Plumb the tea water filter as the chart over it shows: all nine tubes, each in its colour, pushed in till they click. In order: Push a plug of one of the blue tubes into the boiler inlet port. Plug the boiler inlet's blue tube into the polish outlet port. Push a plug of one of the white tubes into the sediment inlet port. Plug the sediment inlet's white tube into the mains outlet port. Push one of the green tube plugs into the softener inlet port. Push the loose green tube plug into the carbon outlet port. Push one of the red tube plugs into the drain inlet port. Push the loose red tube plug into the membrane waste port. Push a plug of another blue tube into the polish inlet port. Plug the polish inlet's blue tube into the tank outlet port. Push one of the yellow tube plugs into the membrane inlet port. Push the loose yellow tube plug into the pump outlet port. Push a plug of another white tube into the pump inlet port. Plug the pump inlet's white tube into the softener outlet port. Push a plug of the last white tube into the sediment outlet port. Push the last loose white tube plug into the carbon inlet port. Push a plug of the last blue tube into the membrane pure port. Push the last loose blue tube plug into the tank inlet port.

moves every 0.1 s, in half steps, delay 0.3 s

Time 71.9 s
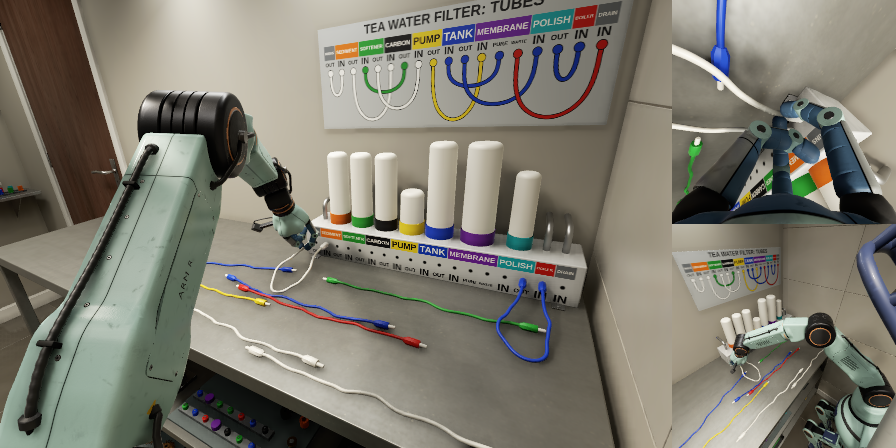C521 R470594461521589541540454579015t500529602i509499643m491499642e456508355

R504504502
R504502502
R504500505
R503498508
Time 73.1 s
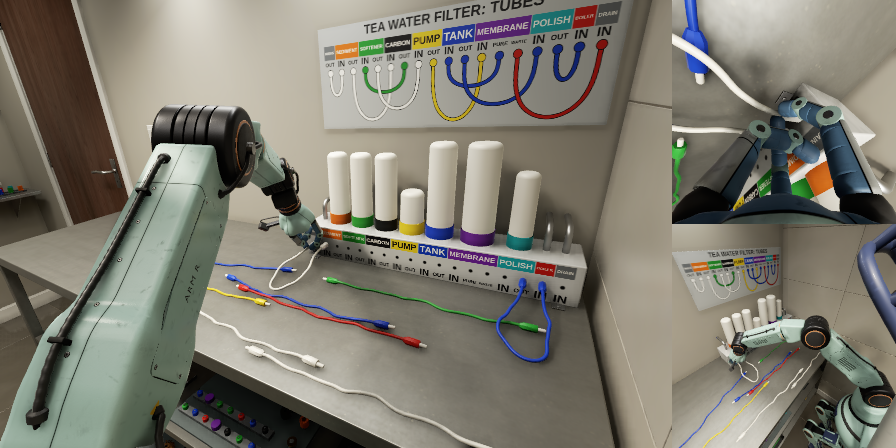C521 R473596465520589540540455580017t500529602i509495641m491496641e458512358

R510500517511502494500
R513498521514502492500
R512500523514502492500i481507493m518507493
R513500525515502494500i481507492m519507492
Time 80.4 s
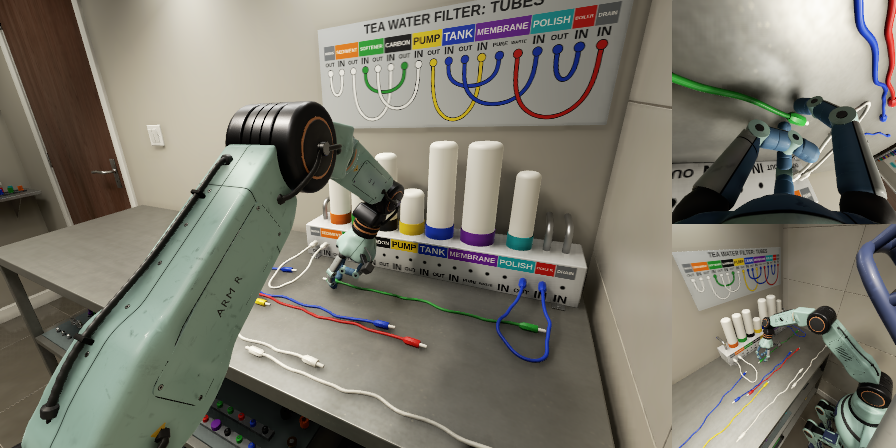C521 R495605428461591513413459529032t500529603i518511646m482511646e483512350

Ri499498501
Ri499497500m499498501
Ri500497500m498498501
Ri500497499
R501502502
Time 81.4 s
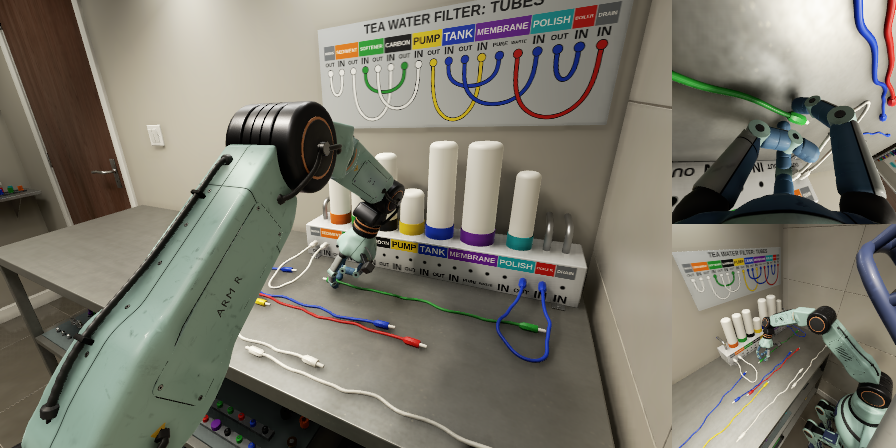C521 R495604429461591513413459529031t500529603i518508646m481509648e483512350

Ri491495500m509495501
Ri483490493m517490493
Ri482490492m518490492
Ri483490489m517490489
Ri480492486m521492486
Rm520495486
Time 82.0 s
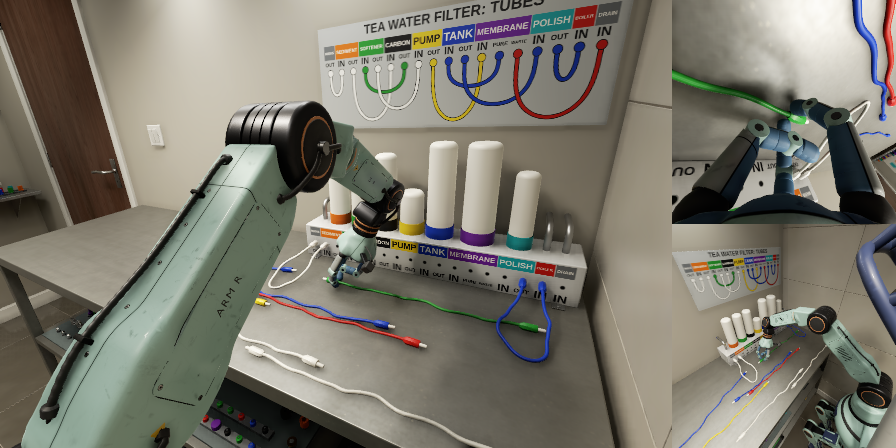C521 R495604428461591513413459529021t500529603i511506646m489506646e483512350

Ri481497488m519497488
Rt500500499
Ri481499489m518499489
hold
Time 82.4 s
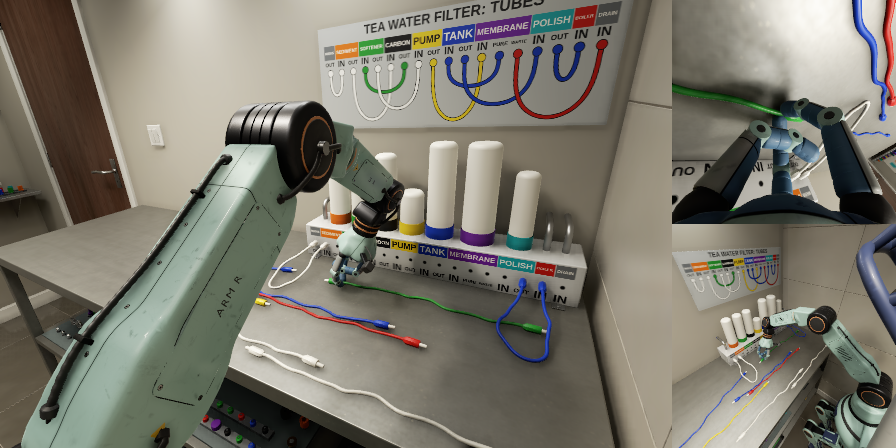C521 R495604429461591513413459529016t500529603i509499643m491499643e483512350

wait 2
R500496500
R498490501
R499472506500504500500
R499458508500510500500
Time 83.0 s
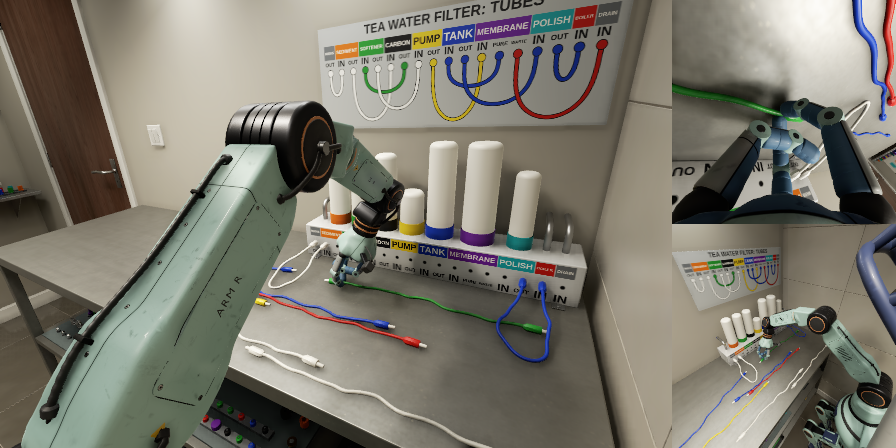C521 R495604428461591513413459529016t500529602i509499643m491499643e483512350

R493452508500528500500
R489456506501546502500
R487466502501556502500
R485478496500560500500
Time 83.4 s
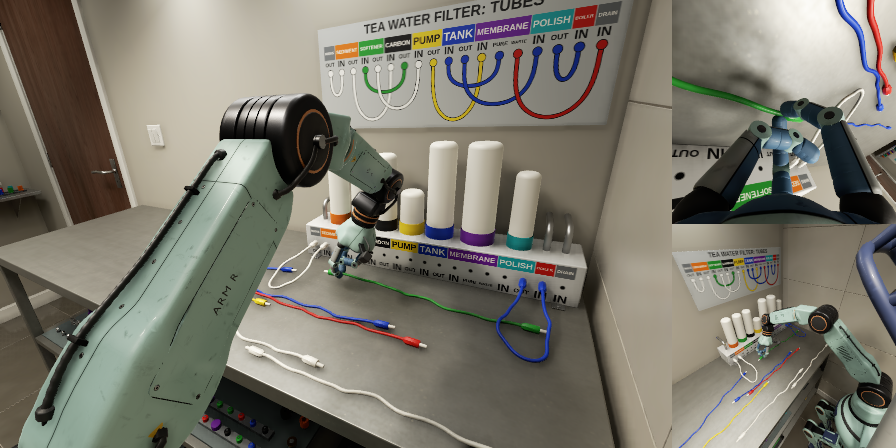C521 R495597430462591515415459534016t500529602i509499643m491499643e482510348

R482488496500562500500
R482492496500562500500
R482496496500562500500
R480498497500562500500
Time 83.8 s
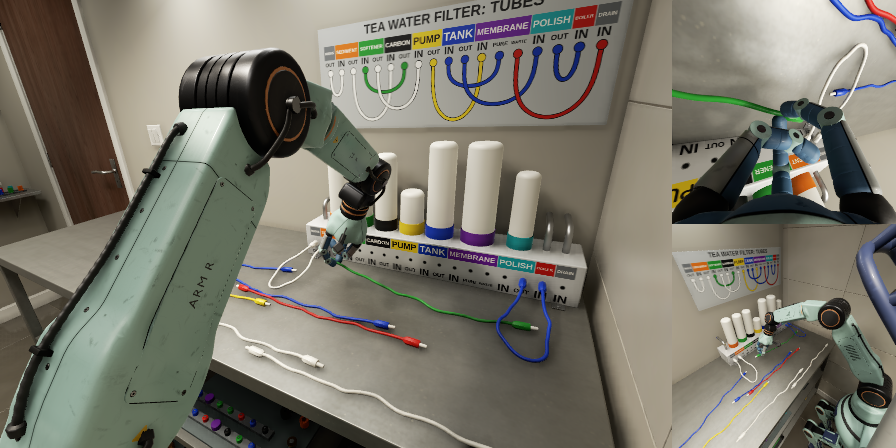C521 R492591430472591530438459566016t500529602i509499643m491499643e476500341

R482500499500562500500
R483500500501562502500
R485500506501564502500
R488502514500564500500
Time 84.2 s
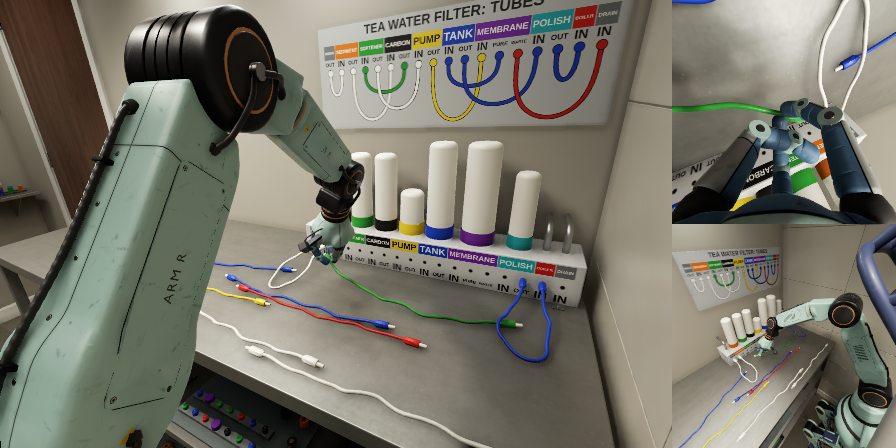C521 R488590430488591540474459587016t500529602i509499643m491499643e470493334

R494506529500562500500
R504508542500560500500
R517512557500548500500
R528514561502530499500
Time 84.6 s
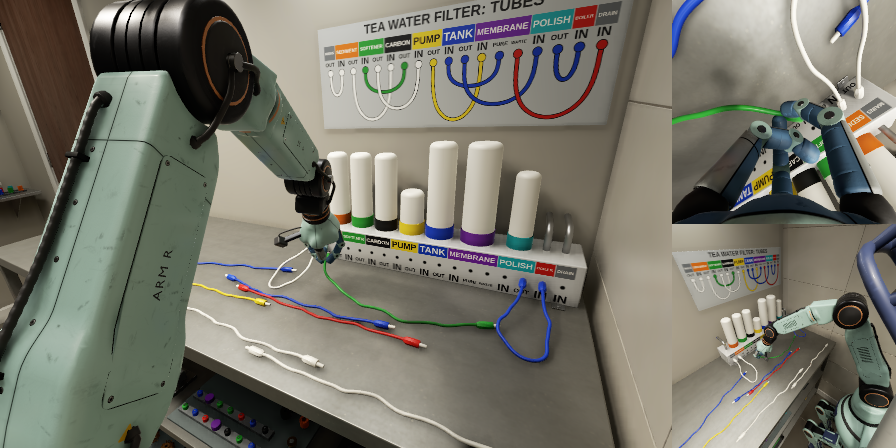C521 R486590432507591541517458589016t500529602i509499643m491499643e465491332

R528512551502514499500
R521508535
R511504519
R503502508
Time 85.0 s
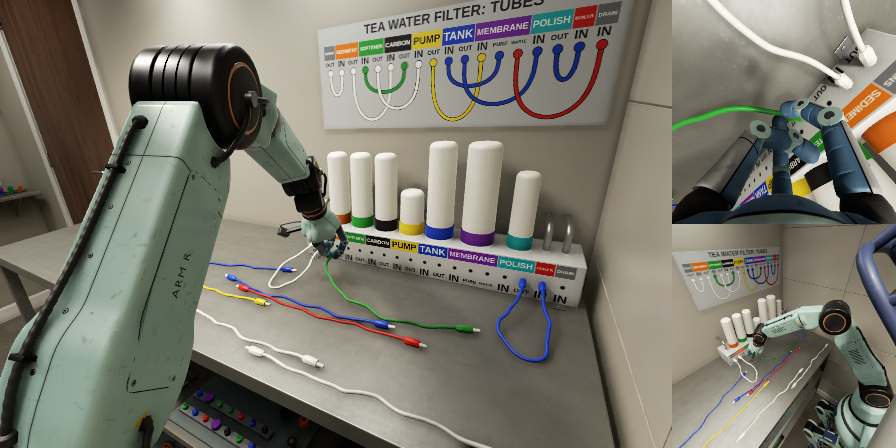C521 R490593444519591537542458580016t500529602i509499643m491499643e464498342

hold
R500500500
hold
R500500500500502500500
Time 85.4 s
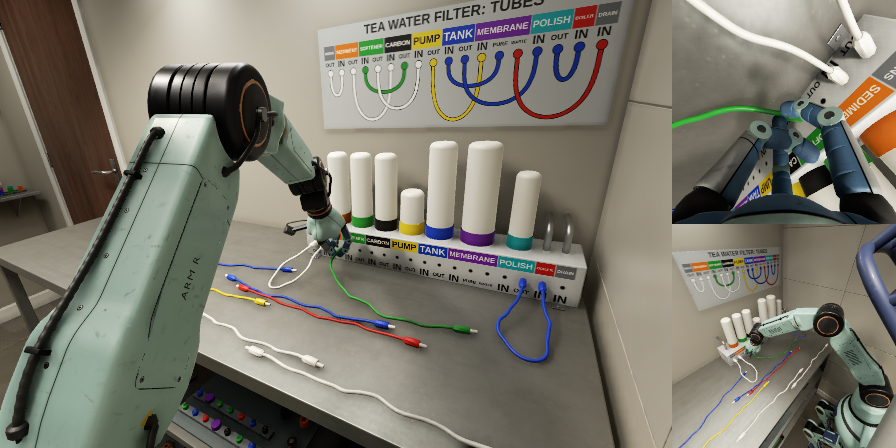C521 R492594448520591537543458580016t500529602i509499643m491499643e465502346

hold
hold
R505500504498500501500
R509502506497498502500
R509506506
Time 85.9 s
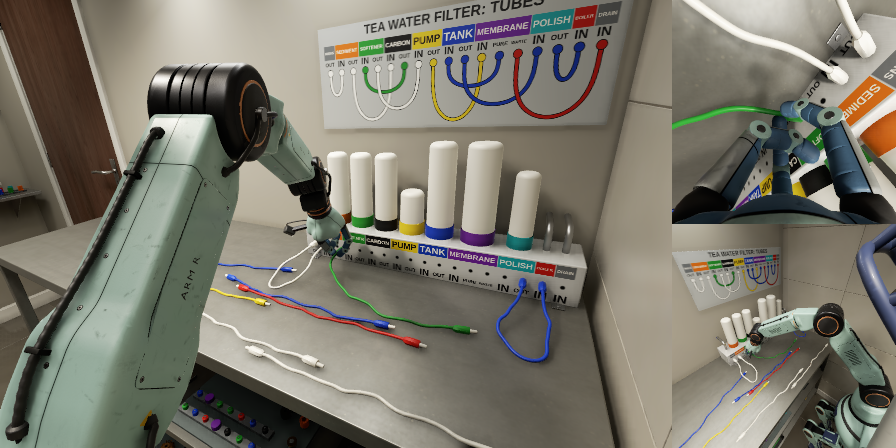C521 R493594448520591537543458580016t500529602i509499643m491499643e465502346

R508506504
R507504502
R507502502
R504502502
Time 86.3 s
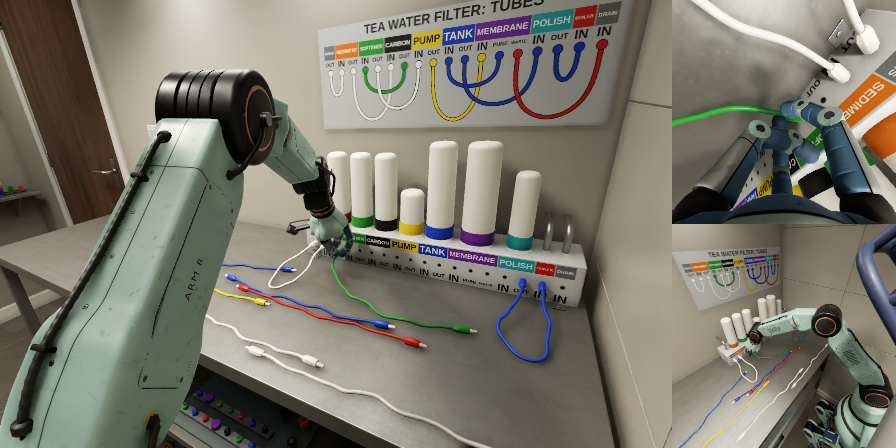C521 R494595449519591536543459581016t500529602i509499643m491499643e466503348

R504502502
R504500505
R503498508
R503498510
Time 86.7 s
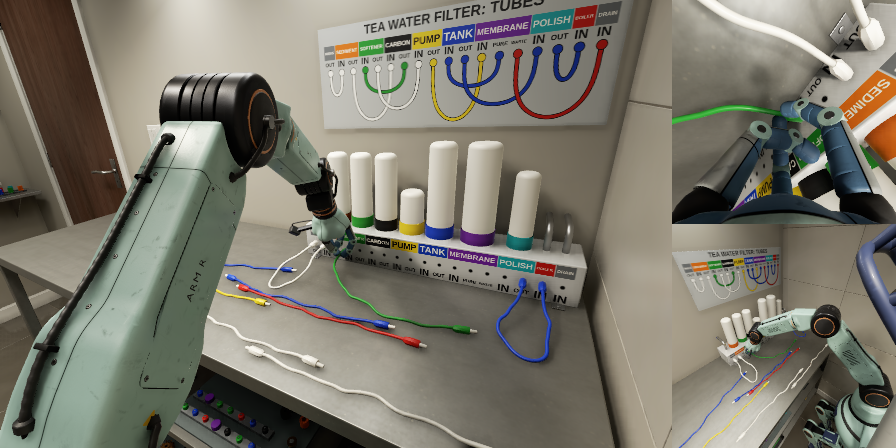C521 R495595449519591536543459581016t500529602i509499643m491499643e467504348

R505498514
R508500514
R508500514
R507500512
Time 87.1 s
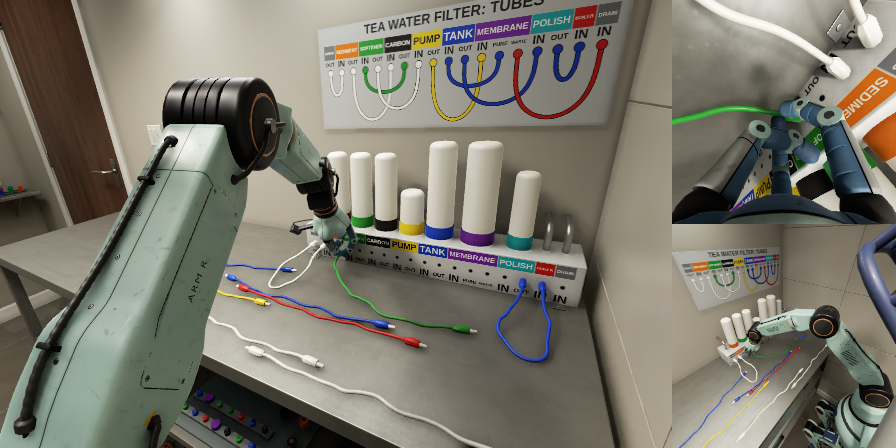C521 R496595451519591536543460581016t500529602i509497642m491497642e467505349

hold
hold
R508500511506502495500
R510502517514502492500
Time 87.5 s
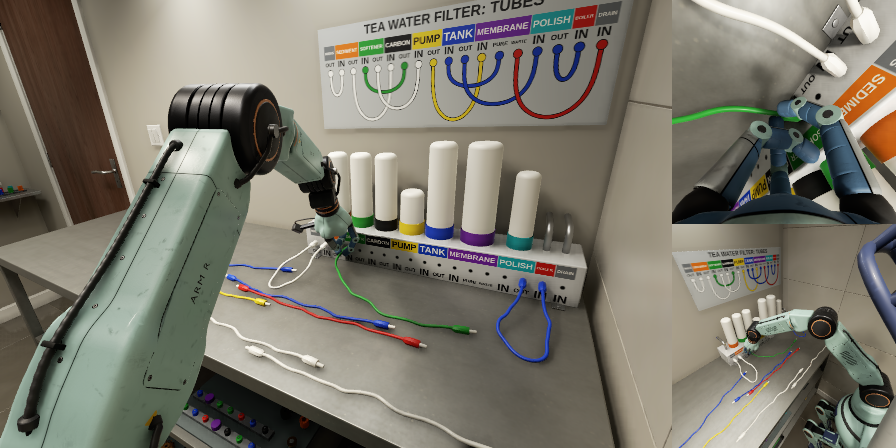C521 R497595452519592536543460581018t500529602i509495641m490495641e467506351

R510500520518500491500
R512500523520500490500i482507493m518507493
R515500524519502489500i481507493m519507493
R513500525516502491500i481508493m519508493
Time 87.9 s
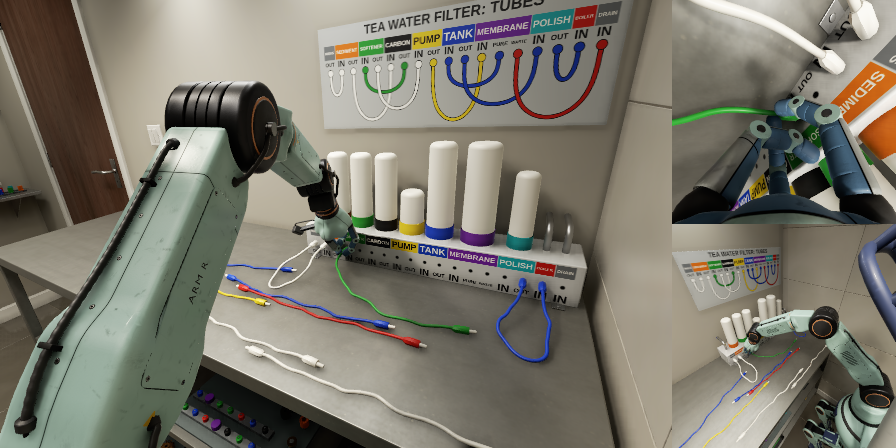C521 R497595453522589541542454578021t500529602i509491639m491491639e467506350

R512498523512500493500
R513500525509500496500
R515500527508500497500
R515500527
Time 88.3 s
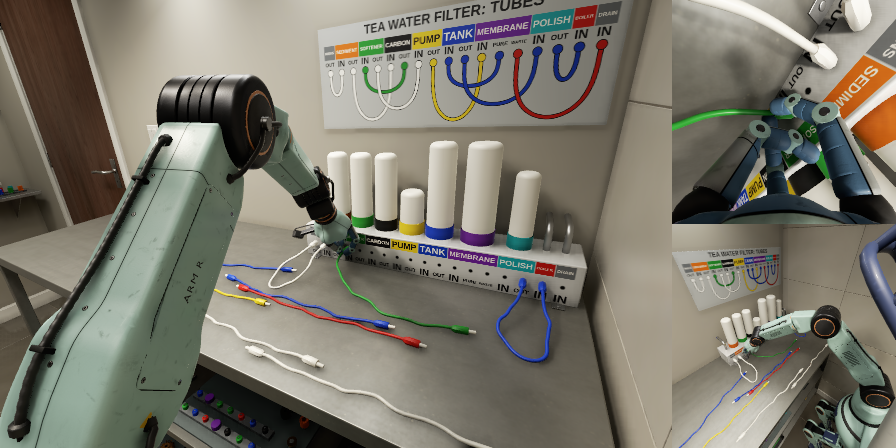C521 R498595455528582550540443572026t500529602i509486637m491486637e466504349

hold
hold
hold
R507502512
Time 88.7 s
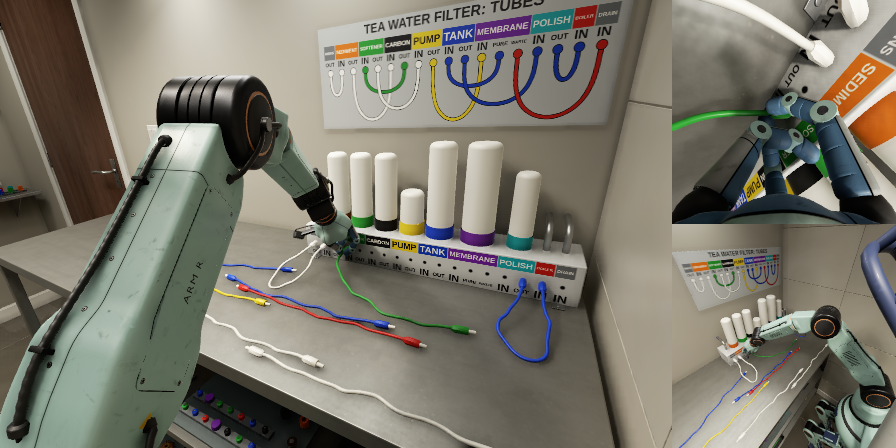C521 R499595456529581551539441571030t500529602i509482635m490482635e466505349

R501502502503498500500
R496502495
R494500489500500500500
R492500489
R493498490
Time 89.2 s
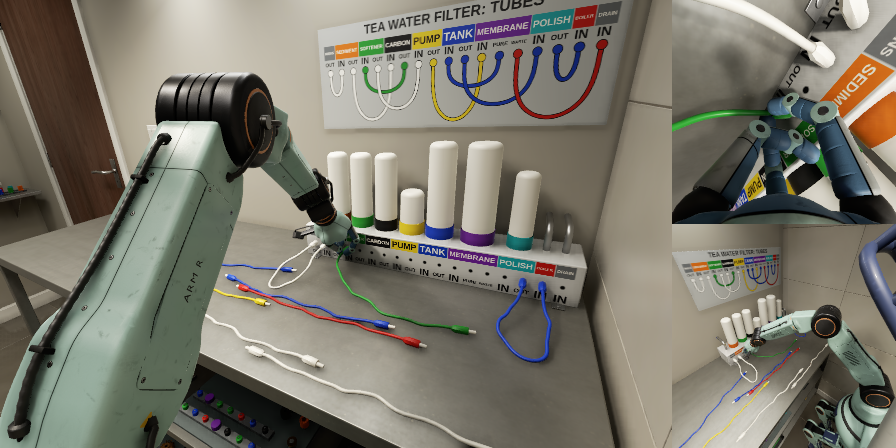C521 R499595456528581552539441571027t500529602i509485637m490485637e466504348

R495498494
R496496495
R498496497
Ri481500489m519500489
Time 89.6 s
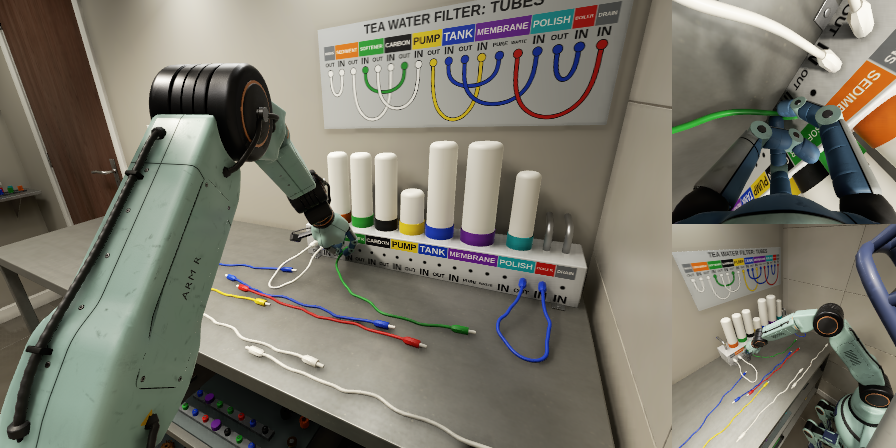C521 R497595453528581551539442571017t500529602i509495641m491495641e466502346

hold
R499498498m520499488
Ri504504501m498503500
Ri510506500m490506499
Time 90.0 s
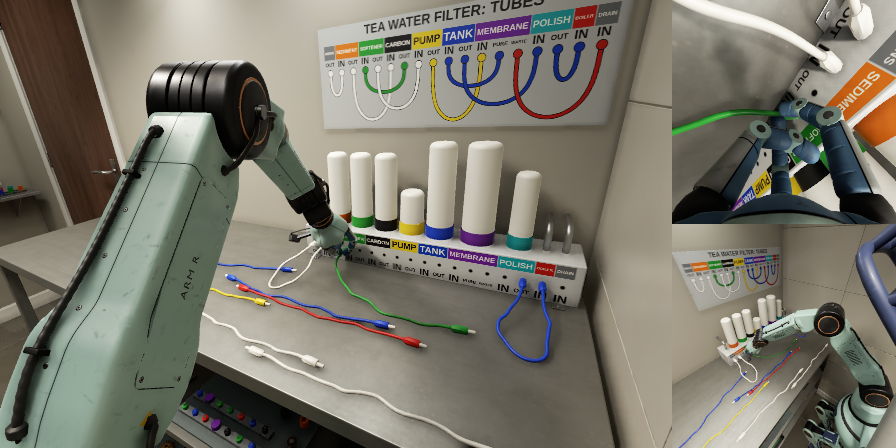C521 R497595452528581551539441571016t500529602i509497642m491497642e465501346

Ri510505499
Ri511506500m490506499
Ri507508503m493508503
Ri502507505m498507505
Ri499505504m501505505
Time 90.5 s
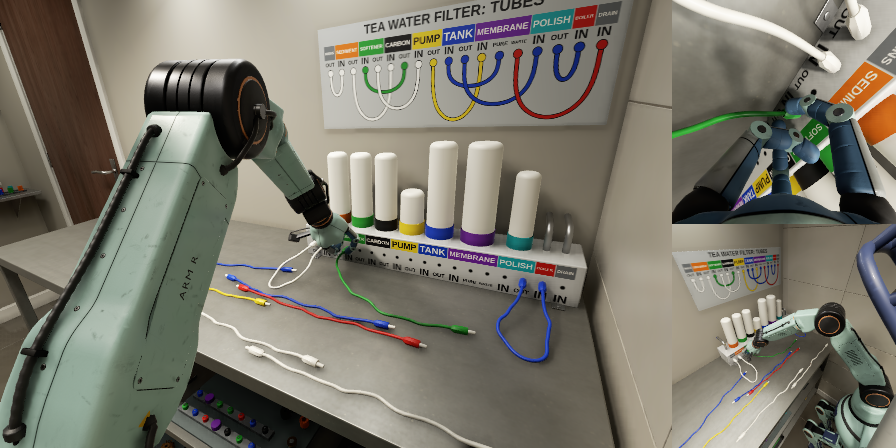C521 R496595452528581552539441571026t500529602i517502641m483502641e465501346

Ri497502502m503502503
hold
hold
hold
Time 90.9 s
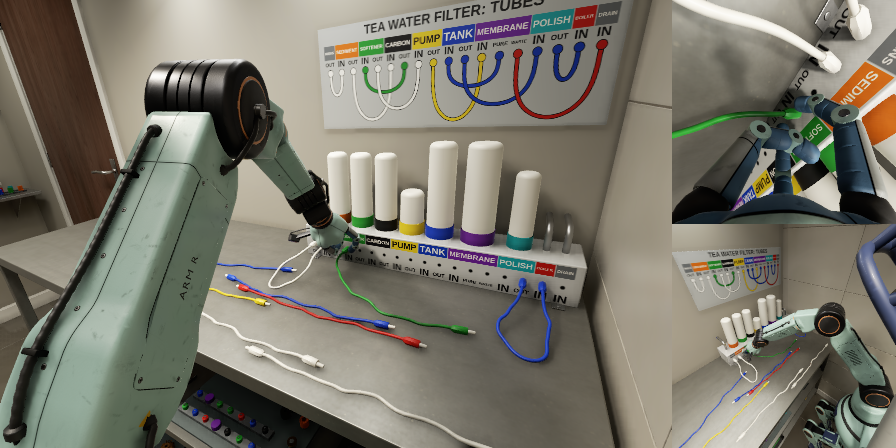C521 R496595452528581552539441571034t500529602i521510646m480510646e465501346

R513480481498504501500
R530462456498512501500
R543464431497524502500
R553476414494536505500
R558488407492544506500
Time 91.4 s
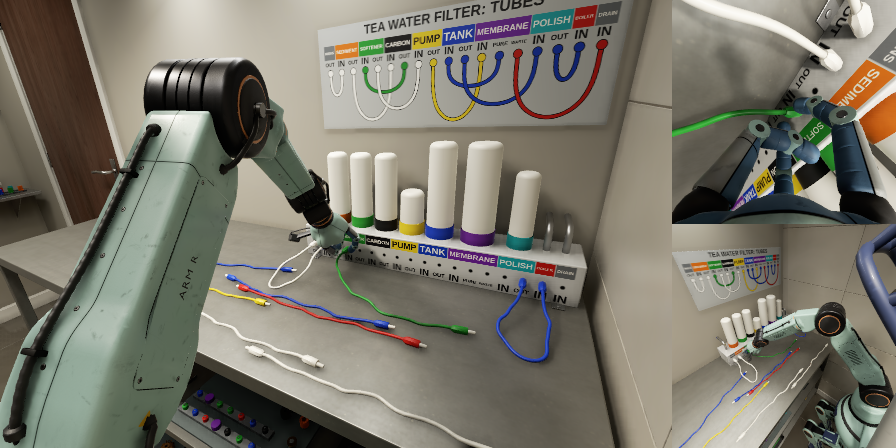C521 R498594451529581551540442570032t500529602i519510646m482510646e465500344

R563496404492548506500
R563498404493550508500
R563498407495552506500
R564498405495552506500
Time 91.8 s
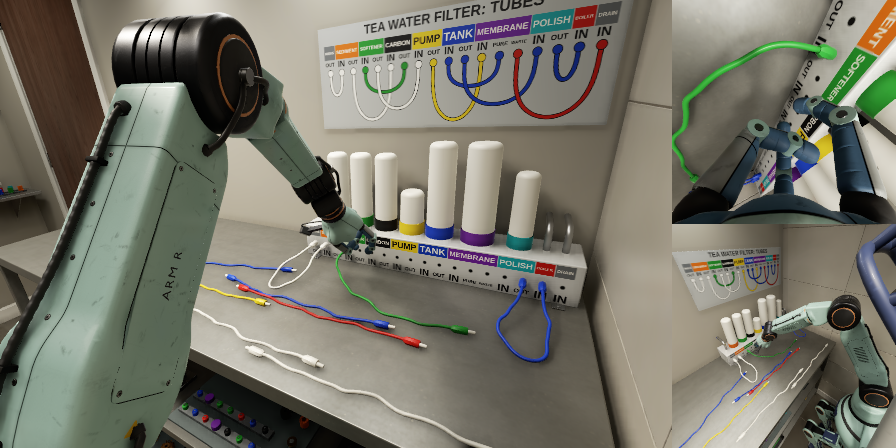C521 R509588433537584540558445561032t500529602i519510646m482510646e466493335

R566500404493550508500
R566498404494550509500
R564500405496550508500
R564504405498546507500
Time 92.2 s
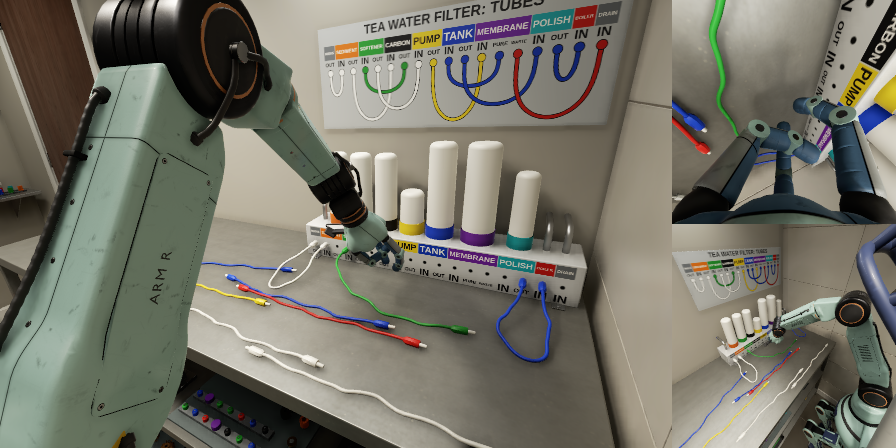C521 R523588412544587522579451536032t500529602i519510646m482510646e468489328

R561510411498540507500
R549518429499528506500
R535522450500514503500
R519514471
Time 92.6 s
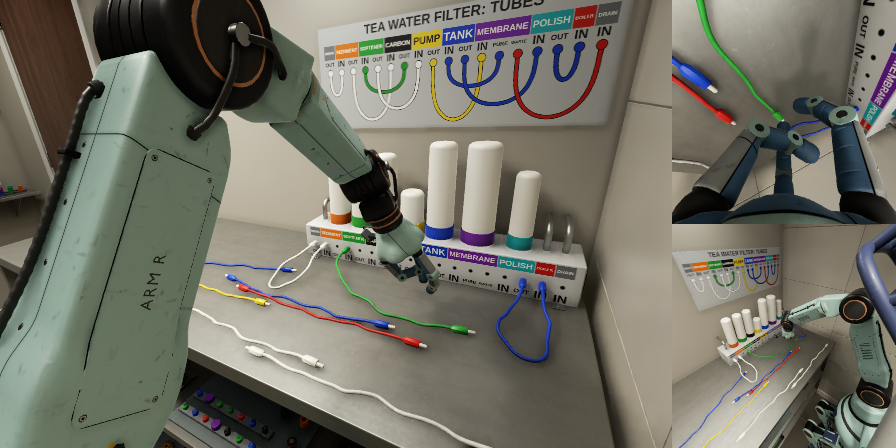C521 R537588391543590504590457507032t500529602i519510646m482510646e471488324

R507504490499502498500
hold
R500502500
hold
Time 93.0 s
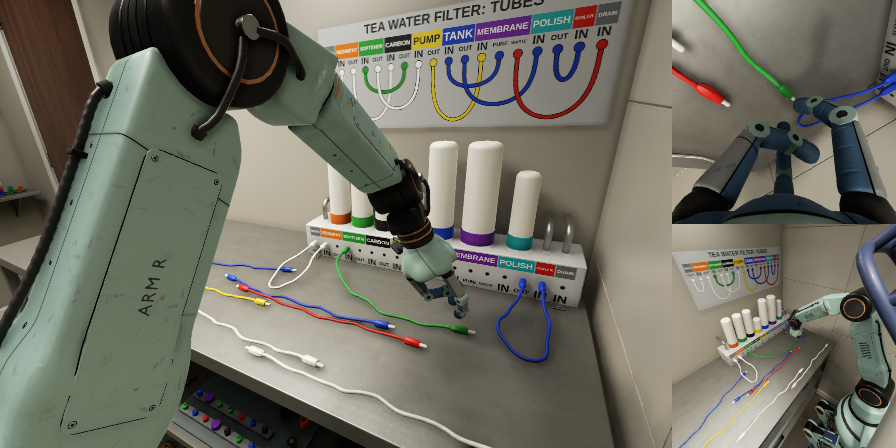C521 R545592379540592498591460494032t500529602i519510646m482510646e474488322

hold
hold
R498522511500512500500
R498542521500524500500
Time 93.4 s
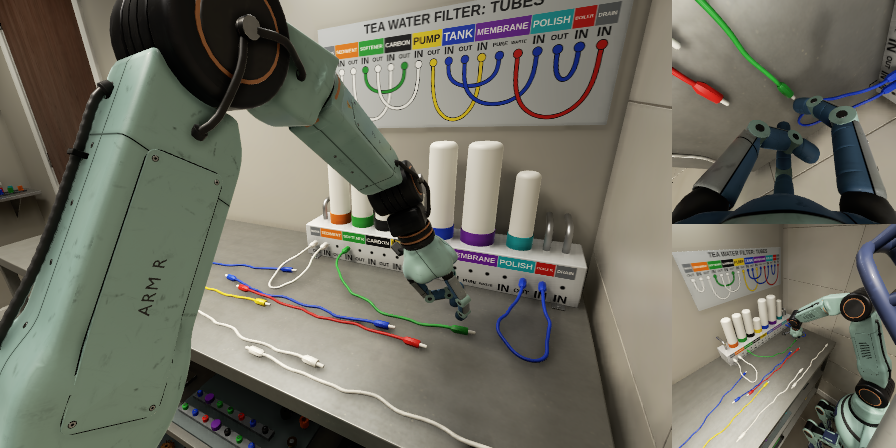C521 R545592378541591497591459494032t500529602i519510646m482510646e474488322

R497550520500520500500
R498544511500512500500
R498534504
R500522503
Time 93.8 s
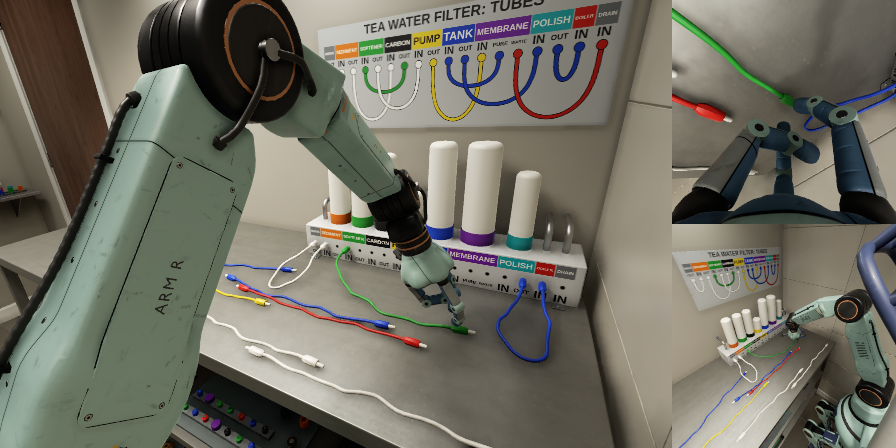C521 R545598381540591493590459484032t500529602i519510646m482510646e476491327

R500512500
hold
R500502500
R500502500m500501501
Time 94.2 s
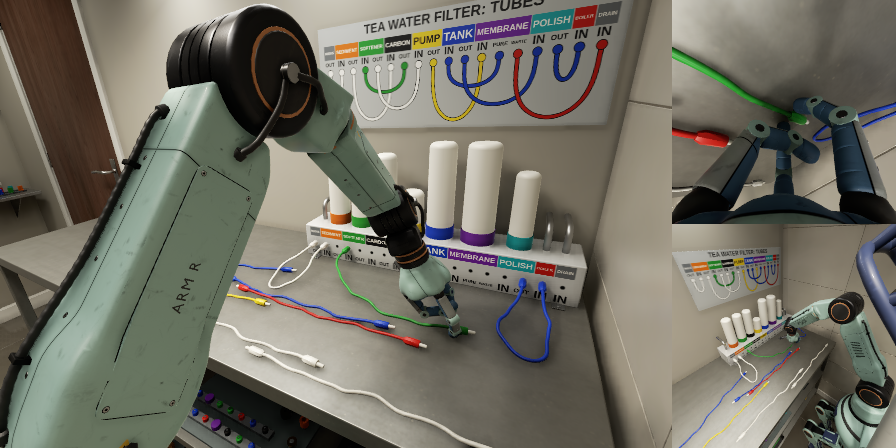C521 R545604382540591491589459481032t500529602i519510646m482510646e479495331

Ri499501501
Rm500501501
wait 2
R502498499m499500500
R504496499i501500500
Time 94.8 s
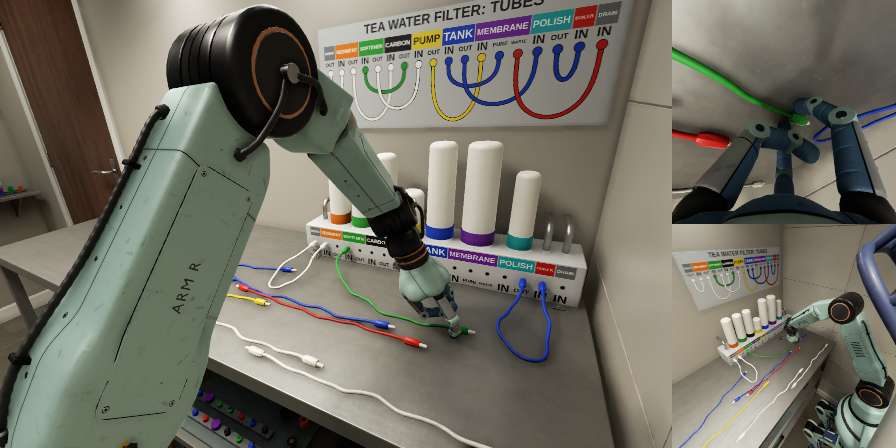C521 R545605382540591492589459481031t500529602i518511647m482511647e479495331

hold
R500498500
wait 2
Ri492495500m509495500
Ri482489492m518490492
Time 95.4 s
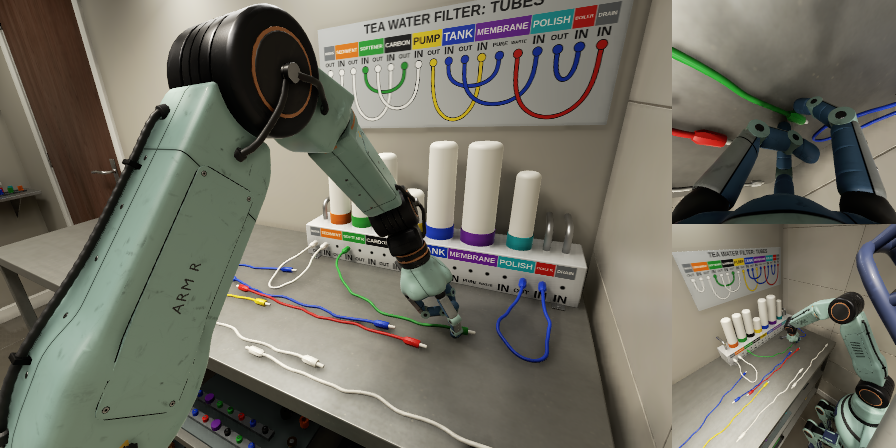C521 R545604382540591492589459481032t500529602i518511647m481511647e479495331

Ri482489491m518489491
Ri485491491m516490490
Ri480491486m520492486
Ri479494486m521495486
Ri480497487m520497487
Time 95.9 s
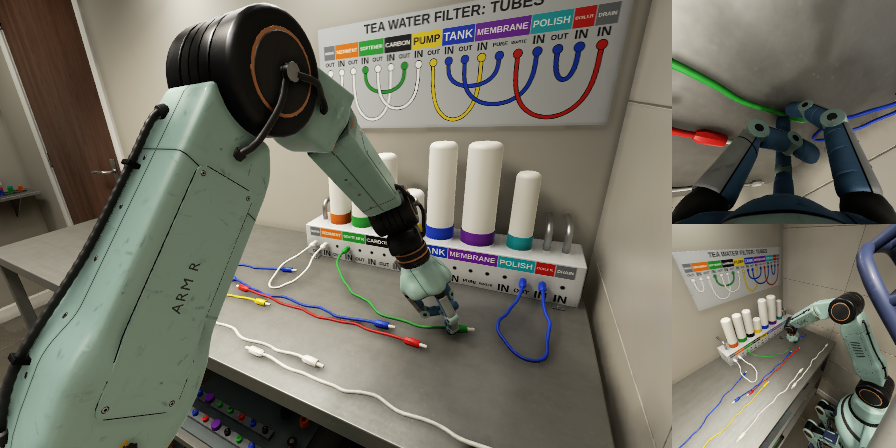C521 R545604382540591492589459481017t500529602i510503644m491503644e479495331

Ri481498488m520499488
hold
hold
R500496500
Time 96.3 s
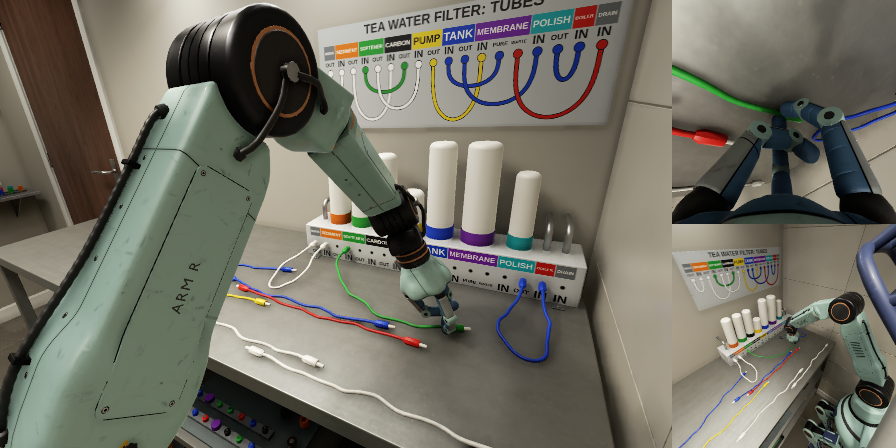C521 R545604382540591492589459481016t500529602i509499643m491498642e479495331

R498490501
R496476508
R492464516500498500500
R480454527500488500500
R468450541500474500500
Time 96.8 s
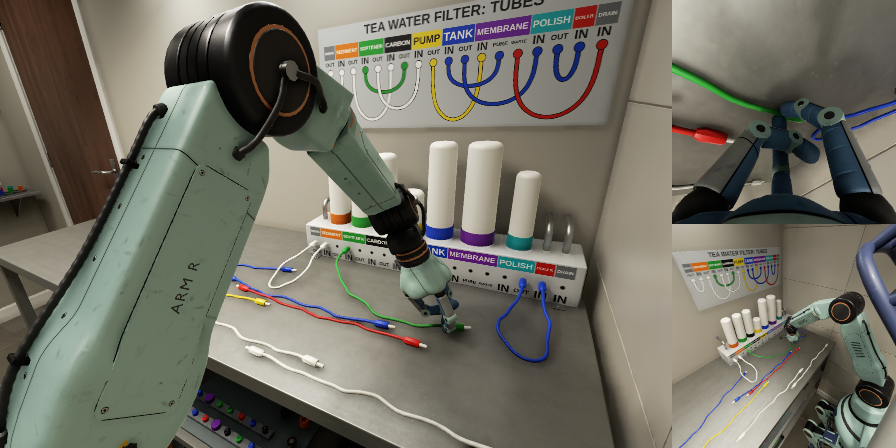C521 R545603382540591492589459481016t500529602i509499643m491498642e479494330

R456458552500460500500
R448474558500448500500
R447488559500442500500
R447496559501440502500
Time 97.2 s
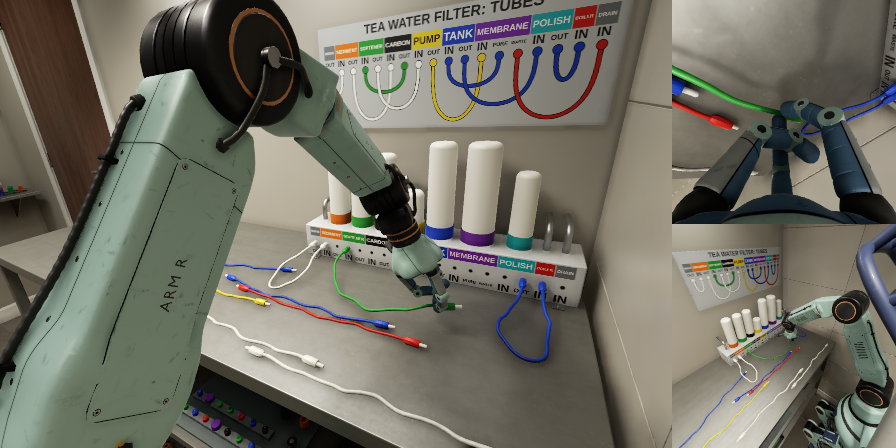C521 R541594388541591496591459490016t500529602i509499643m491498642e475491328

R450500557501440502500
R452500556500442500500
R451500558500442500500
R452500560501442502500
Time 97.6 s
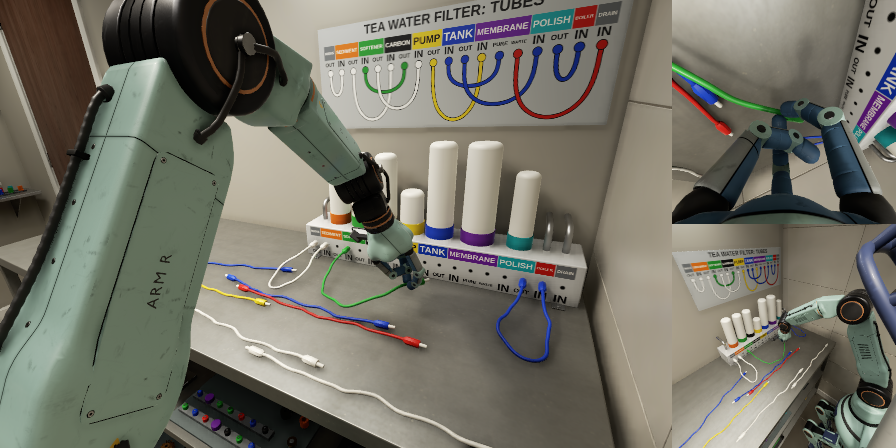C521 R529590401539591512587459528016t500529602i509499643m491498642e470489326

R460502567501442502500
R467506574500444500500
R485512571500458500500
R500516564501472502500
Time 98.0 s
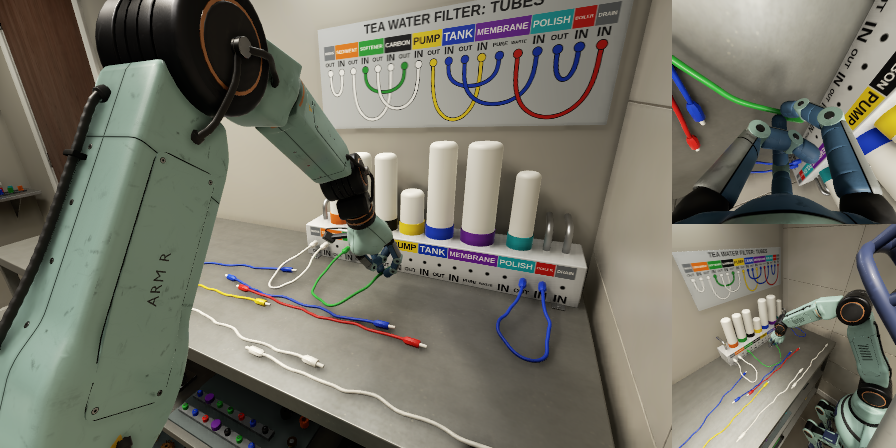C521 R518590414530591528567459562016t500529602i509499643m491498642e469489328

R510514550501484502500
R512510533
R509506516
R505502506
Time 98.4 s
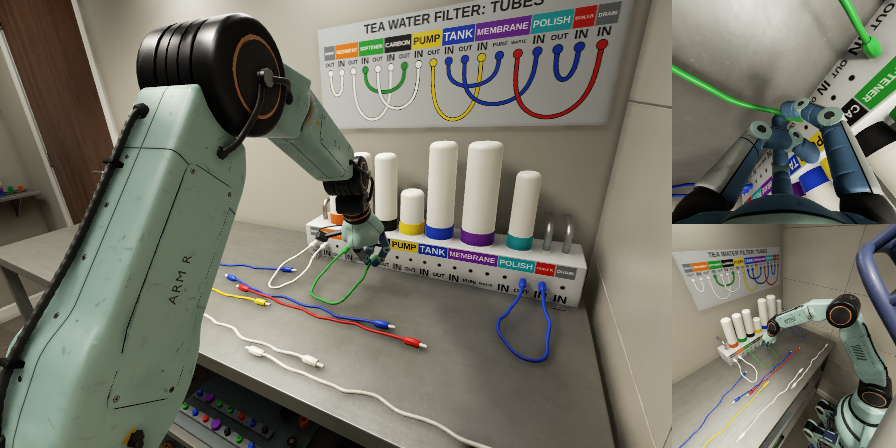C521 R514592430519592535544460580016t500529602i509499643m491498642e472495336

hold
R500500500
hold
hold
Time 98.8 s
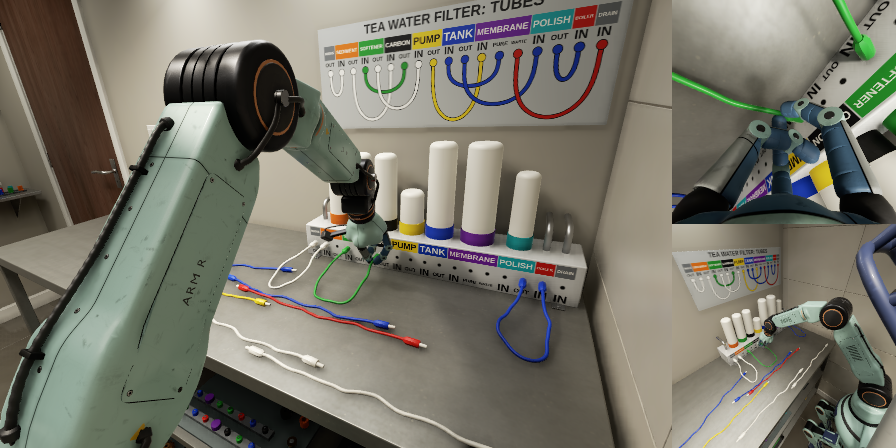C521 R516594435518591536542460581016t500529602i509499643m491498642e474499340

hold
hold
R506504505494502502500
R510506510490504503500
R512508509
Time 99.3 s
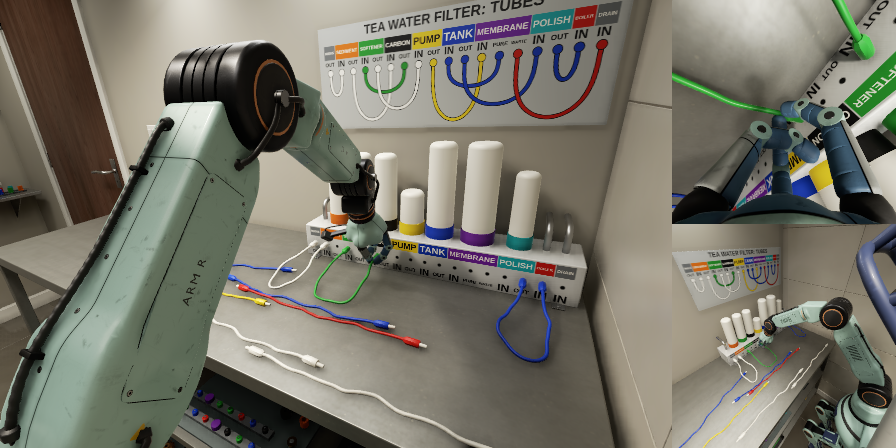C521 R516594435518591536542459581016t500529602i509499643m491498642e474499340

R508506504
R506504501
R505502504
R505502504
